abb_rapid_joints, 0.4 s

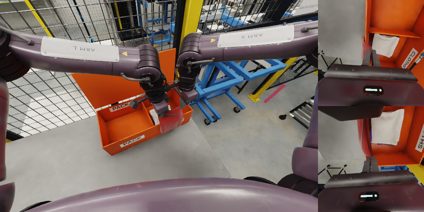R joints 118 32 -121 104 -72 20 49, 469 -156 170, -4 -3 -100, 94 33 -5, 2. L joints 112 12 -110 101 -62 18 111, 429 -44 170, 0 -15 -99, 94 33 -5, 6. Torso joints 776. Base. Head -6 53. Camera 131 -8 629, 60 -6 -80, -10 -100 0
T_ROB_R: MoveAbsJ [117.7,31.8,-121.0,104.1,-72.0,20.3,49.1], vmax, fine, tool0;
T_ROB_R: g_MoveTo 2.2;
T_ROB_L: MoveAbsJ [111.8,11.7,-109.7,101.5,-62.0,17.7,111.2], vmax, fine, tool0;
T_ROB_L: g_MoveTo 5.7;
Set_torso [776.0];
Set_base [0.0,0.0,0.0];
Set_head [-5.6,52.7];

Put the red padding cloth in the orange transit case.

T_ROB_R: MoveAbsJ [113.6,27.4,-122.1,97.1,-70.5,20.3,46.9], vmax, fine, tool0;
T_ROB_R: g_MoveTo 0.0;
T_ROB_L: MoveAbsJ [108.7,11.9,-112.4,97.1,-60.0,17.6,106.6], vmax, fine, tool0;
T_ROB_L: g_MoveTo 7.1;
Set_base [-0.1,0.1,0.0];
